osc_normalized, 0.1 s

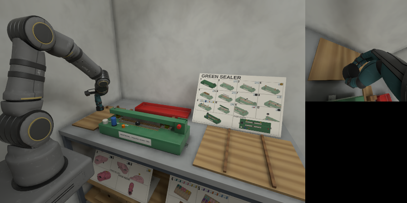R 462 135 116, 3 4 -100, 55 83 5, 34, tips 12 15 104, 20 62 105, 6 62 105. Base. Camera -125 -499 437, 84 43 -34, 44 -90 -3

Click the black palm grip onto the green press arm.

[0.020, -0.092, 0.055, 0.000, 0.002, 0.188, 0.51, 0.000, 0.000, 0.000, 0.000, 0.000, 0.000, 0.000, 0.000, 0.000, 0.000, 0.000, 0.000]
